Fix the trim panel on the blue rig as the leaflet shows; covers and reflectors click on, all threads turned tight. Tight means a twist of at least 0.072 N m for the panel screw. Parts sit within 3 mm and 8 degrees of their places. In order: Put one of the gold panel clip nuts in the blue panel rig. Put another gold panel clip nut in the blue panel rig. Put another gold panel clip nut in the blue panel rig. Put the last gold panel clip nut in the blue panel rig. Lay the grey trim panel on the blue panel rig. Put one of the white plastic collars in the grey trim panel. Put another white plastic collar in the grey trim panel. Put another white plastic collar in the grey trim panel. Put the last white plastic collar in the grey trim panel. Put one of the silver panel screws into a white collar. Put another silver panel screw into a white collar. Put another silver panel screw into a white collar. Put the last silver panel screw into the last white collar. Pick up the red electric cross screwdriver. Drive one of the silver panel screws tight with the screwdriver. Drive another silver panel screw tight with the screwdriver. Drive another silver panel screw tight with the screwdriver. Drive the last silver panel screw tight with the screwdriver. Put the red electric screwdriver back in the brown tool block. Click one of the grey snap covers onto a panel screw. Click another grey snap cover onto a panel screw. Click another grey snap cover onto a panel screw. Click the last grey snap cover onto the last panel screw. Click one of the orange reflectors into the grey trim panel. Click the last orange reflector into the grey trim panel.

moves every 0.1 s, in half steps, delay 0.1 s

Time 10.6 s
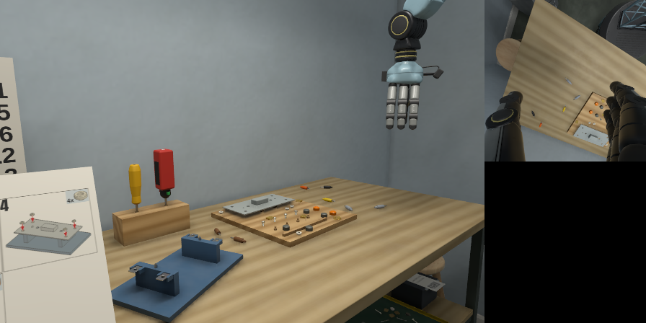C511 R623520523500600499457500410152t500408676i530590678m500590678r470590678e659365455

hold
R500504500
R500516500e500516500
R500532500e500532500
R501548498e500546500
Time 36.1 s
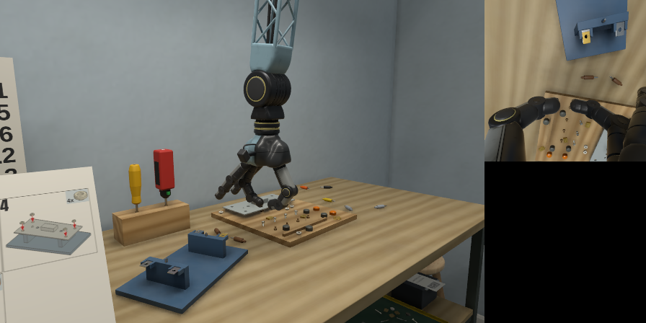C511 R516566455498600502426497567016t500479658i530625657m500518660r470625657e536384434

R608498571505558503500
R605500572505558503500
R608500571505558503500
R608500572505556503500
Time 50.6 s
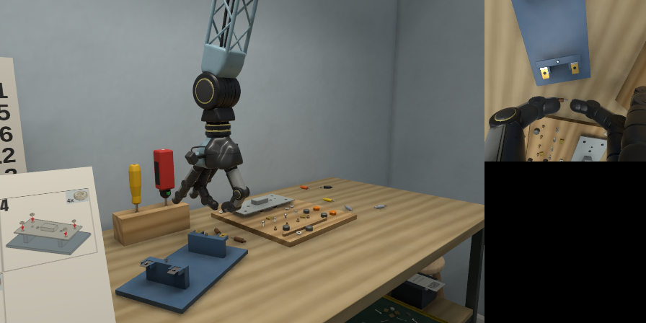C511 R487566453500600501426500567016t500480658i530622659m500518661r470622659e522390424

R557500543502580501500
R554500539502580501500
R552500536502580501500
R548500534502580501500
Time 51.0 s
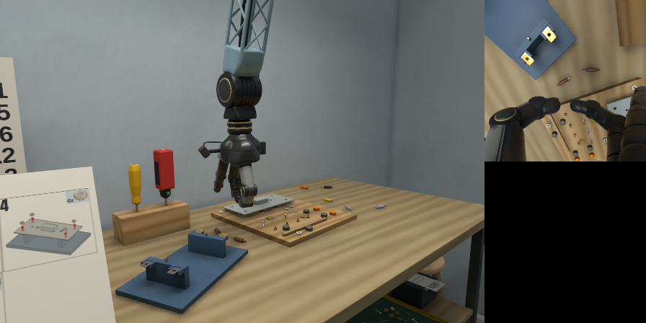C511 R499566462500600502476498597016t500480658i530622659m500518661r470622659e525389426

R546500533503580499500
R546500533503578499500
R544500532503578499500
R546500533501580498500
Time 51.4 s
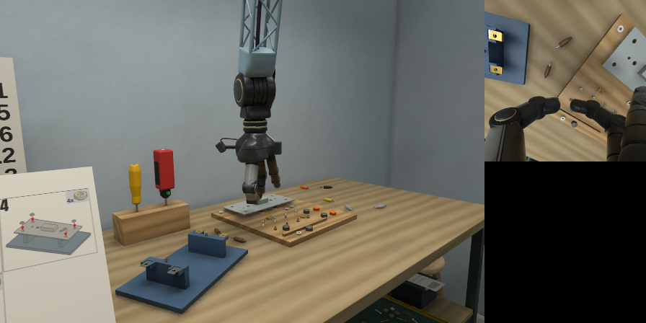C511 R509566469502600503534497594016t500480658i530622659m500518661r470622659e525389426

R546500533501580498500
R545498535503578499500
R545498535504578497500
R548500534502578496500
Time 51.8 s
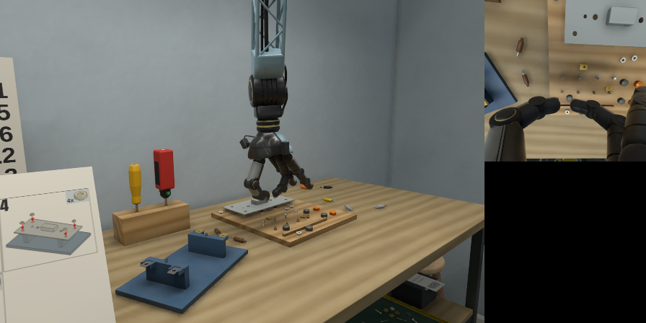C511 R519566476504600502580495560016t500480658i530622659m500518661r470622659e523391426

R547502536501578498500
R552500540501580498500
R556502540501580498500
R556514540499580497500
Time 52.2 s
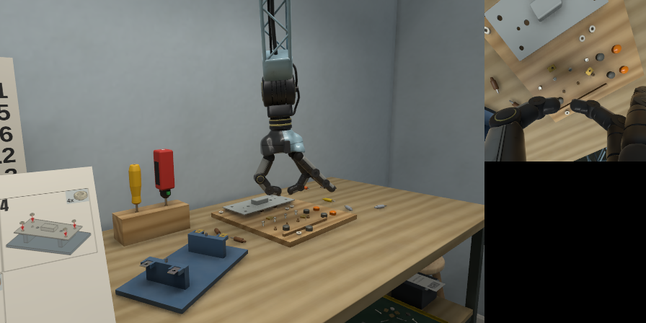C511 R529566483506600500600494506016t500480658i530622659m500518661r470622659e521396426

R554530541499576497500
R541552531499566497500
R524564516501552498500
R509560504501530498500
